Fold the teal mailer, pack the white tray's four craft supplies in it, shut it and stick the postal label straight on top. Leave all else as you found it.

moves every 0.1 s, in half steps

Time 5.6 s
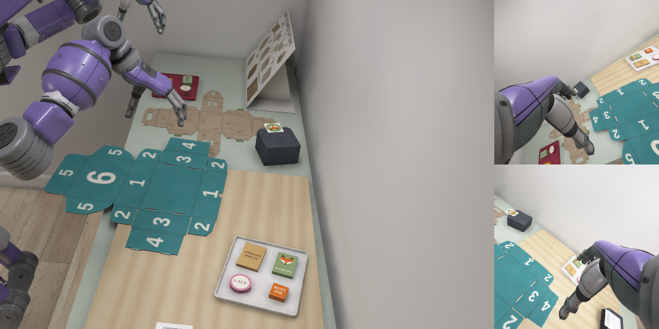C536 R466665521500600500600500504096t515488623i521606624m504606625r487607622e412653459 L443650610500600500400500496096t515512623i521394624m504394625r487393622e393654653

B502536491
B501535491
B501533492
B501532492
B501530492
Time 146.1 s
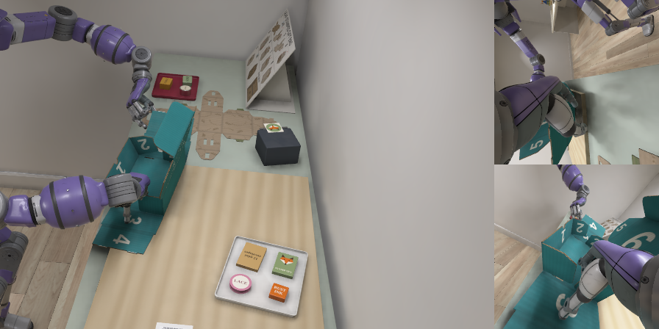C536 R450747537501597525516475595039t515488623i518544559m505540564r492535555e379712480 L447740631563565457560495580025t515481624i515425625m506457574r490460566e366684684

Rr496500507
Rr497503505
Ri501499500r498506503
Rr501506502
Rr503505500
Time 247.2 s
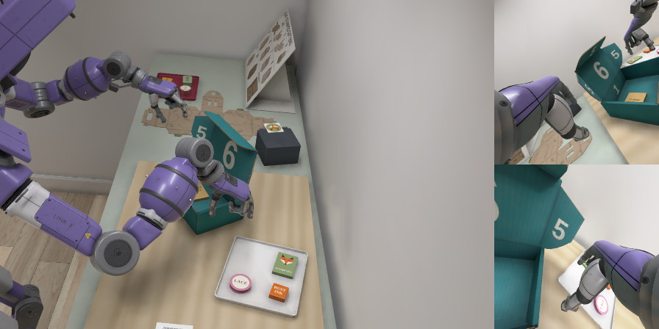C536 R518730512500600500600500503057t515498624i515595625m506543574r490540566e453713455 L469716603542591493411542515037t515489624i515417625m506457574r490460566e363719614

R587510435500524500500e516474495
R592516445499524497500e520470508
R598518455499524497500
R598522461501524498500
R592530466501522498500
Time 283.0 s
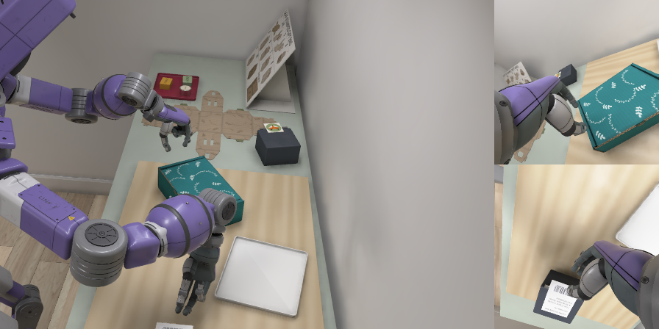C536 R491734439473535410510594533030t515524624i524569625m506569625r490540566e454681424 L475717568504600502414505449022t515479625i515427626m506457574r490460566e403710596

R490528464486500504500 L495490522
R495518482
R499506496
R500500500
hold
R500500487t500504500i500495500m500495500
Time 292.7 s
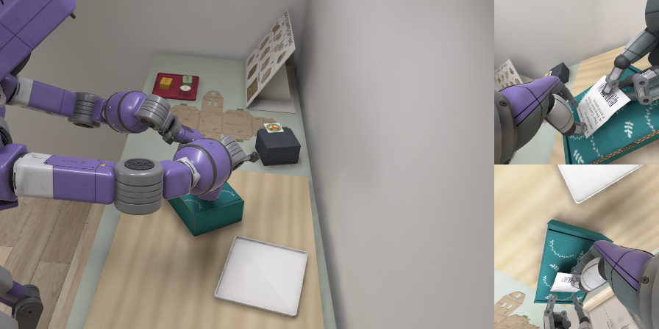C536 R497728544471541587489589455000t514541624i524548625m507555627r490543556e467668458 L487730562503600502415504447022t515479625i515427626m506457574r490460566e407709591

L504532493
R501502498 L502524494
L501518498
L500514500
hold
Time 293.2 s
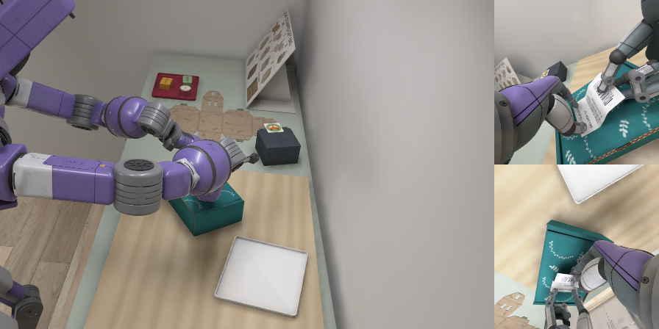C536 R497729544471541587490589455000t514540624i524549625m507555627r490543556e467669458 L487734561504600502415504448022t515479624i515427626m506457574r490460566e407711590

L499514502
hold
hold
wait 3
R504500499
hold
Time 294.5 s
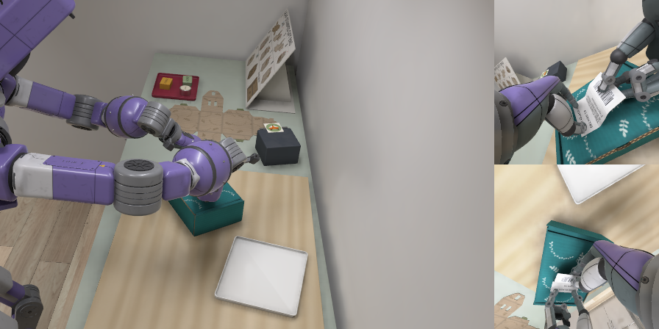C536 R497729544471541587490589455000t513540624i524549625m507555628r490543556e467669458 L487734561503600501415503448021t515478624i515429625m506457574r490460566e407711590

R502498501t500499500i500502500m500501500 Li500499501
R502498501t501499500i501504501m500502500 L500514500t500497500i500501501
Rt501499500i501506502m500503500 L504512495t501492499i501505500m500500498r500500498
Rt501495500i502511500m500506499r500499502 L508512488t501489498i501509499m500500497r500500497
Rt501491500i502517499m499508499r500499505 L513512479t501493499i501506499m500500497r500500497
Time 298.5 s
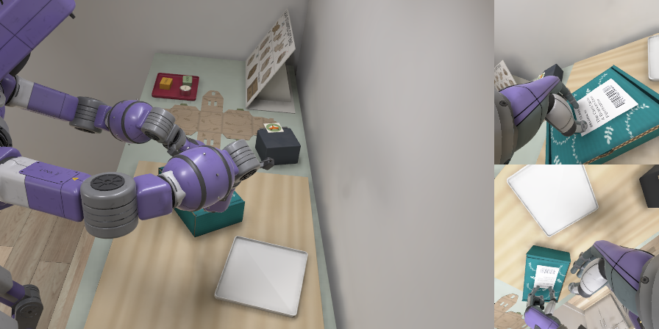C536 R502706508471541587490589455018t515530624i524563625m506564626r490540566e459660432 L491734554504600501415504448018t517477624i516430625m506457573r490460565e411710585

L499510502
L505510491
L513510479499500504500
L521510465499500504500
R503502499 L526510458
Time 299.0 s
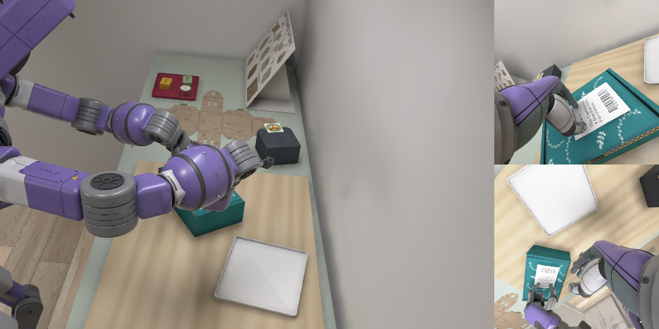C536 R501706508471541587490589455018t515530624i524563625m506564626r490540566e459659432 L493734551503600501415503447019t515477624i515430625m507457573r490460565e413709581

L527510454
L527510454
L525512453e521478465
L524512457e522470476
L523510461e522466477
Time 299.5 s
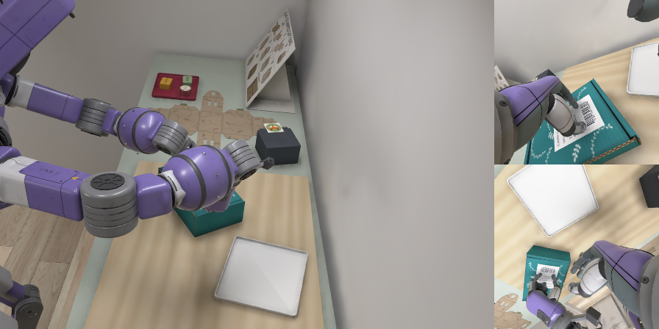C536 R502706508471541587490589455018t515530624i524563625m506564626r490540566e459659432 L500734540502600502415503447019t514477624i515430625m507457573r490460565e419703572

L521510465e520470477
L519510466e516474476
L515510471e513480479
L506510487500500500500e504490495
L494508506501500498500e498496518
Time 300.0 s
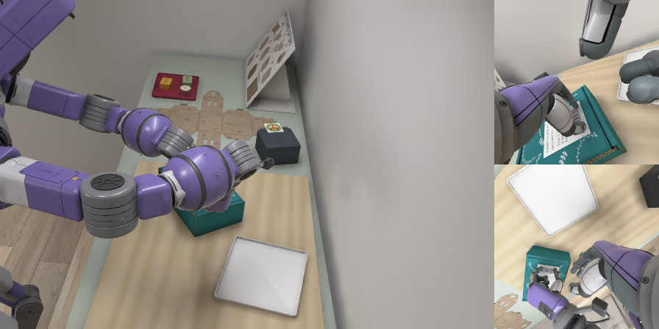C536 R502706508471541587490589455018t515530624i524563625m506564626r490540566e459660432 L503734534503600502415504447019t515477624i515430625m507457573r490460565e423697568

L480508530501502498500e491494550
L469508551e482496570
L463508566e474504576
L460508567e468512570
L458508567e465514567
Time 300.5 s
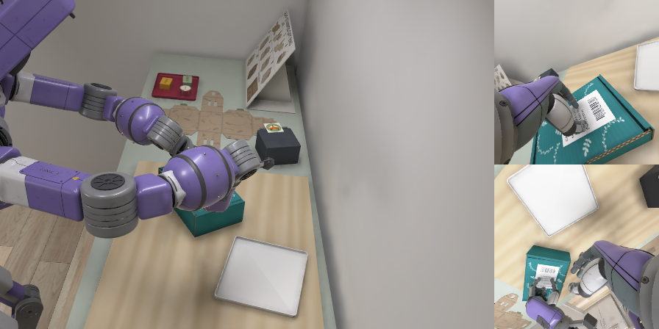C536 R502706508471541587490589455018t515530624i524563625m506564626r490540566e459659432 L496734547504600502415505448018t518476624i515429625m507457573r490460565e418697583

L461508563e465512560
L474508542e477508539
L487508521
hold
hold
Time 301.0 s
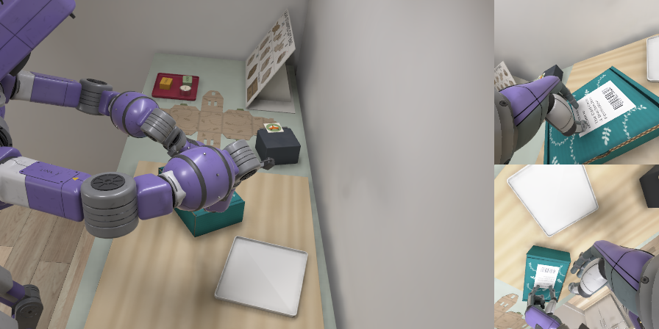C536 R502706508471541587490589455018t515530624i524563625m506564626r490540566e459659432 L492734553504600502415505448018t518476624i516429625m507457573r490460565e413698591

R487472469t500497500i500503500m500503499 L487474508502500501500t497502500
R474448444t500491500i500509500m500509499 L472442516503504499500t497505501i499496501
R476454451t500486500i500514500m500514500 L446426527502512494500t499510501i500491501m500499501r500500501
R488482479t501487500i500513500m500512500 L421442538504520495500t500512500i500488500
L409456549504524495500m500500501e428488589
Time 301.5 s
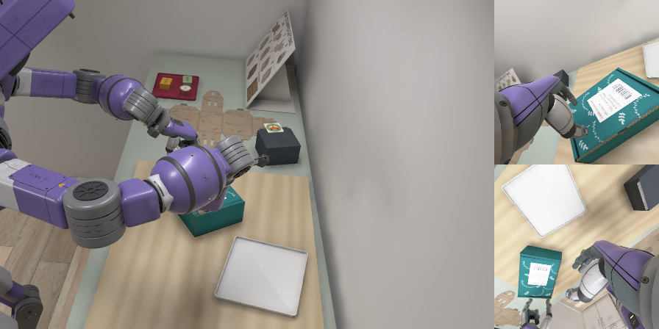C536 R498698499471541587490589455047t515516624i524578625m506578625r490540566e454658424 L479721560508600504410509456035t515487624i515419626m506456574r490460566e407695601

Ri500503500m500503500 L406460553502524492500t500505500e418484588
Rt500499500 L405462548502522492500
L402462547504524495500
L401462549504524495500
R500500500 L410466545502522494500
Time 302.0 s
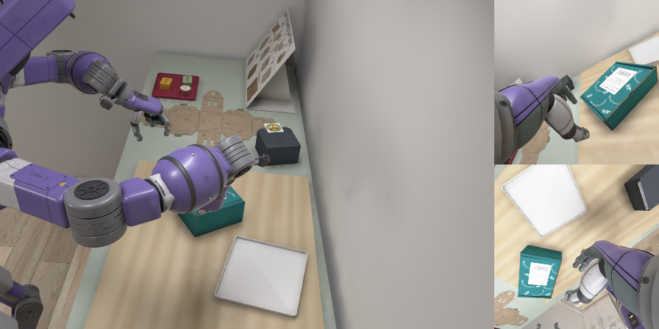C536 R498699500471541587490589455050t515514624i524579625m506580625r490540566e454658425 L455711572516599504404516476039t515491625i515416626m507457574r490460566e384692621

L441478530501514496500
hold
L498500499
hold
hold
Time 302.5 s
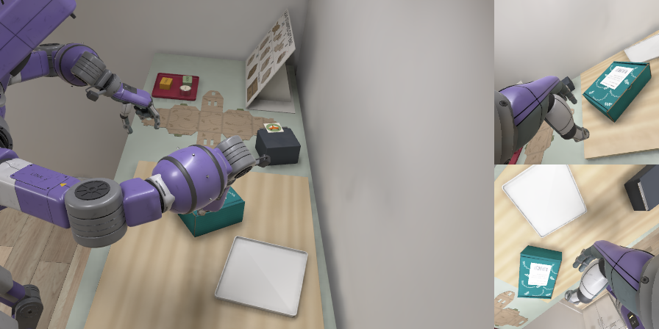C536 R498699500471541587489589455050t515514624i524579625m506580625r490540566e454658424 L450709575517598504404517480039t515491625i515416626m507457574r490460566e375689626

hold
hold
hold
hold
hold
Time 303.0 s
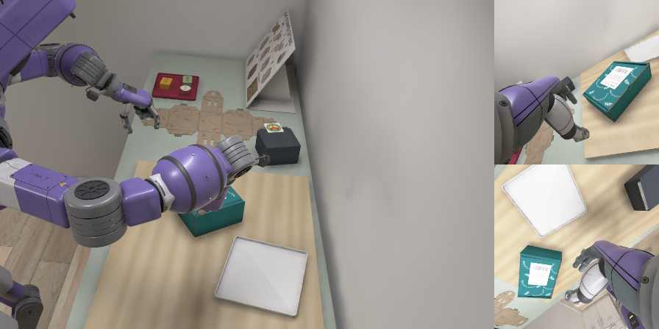C536 R498699500471541587490589455050t515514624i524579625m506580625r490540566e454658424 L450709575517599504404517480039t515491625i515416626m507457574r490460566e375689626

hold
hold
hold
hold
hold
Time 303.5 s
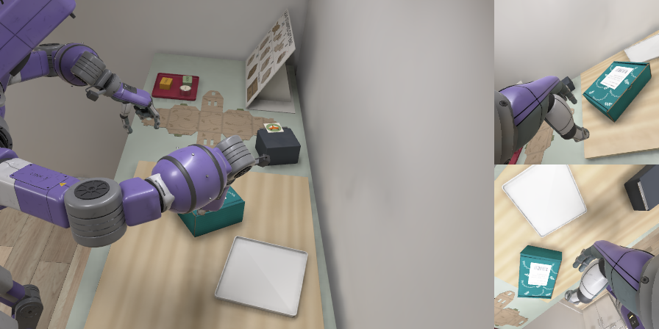C536 R498699500471541587490589455050t515514624i524579625m506580625r490540566e454658424 L450709575517599504404517480039t515491625i515416626m507457574r490460566e375689626

done
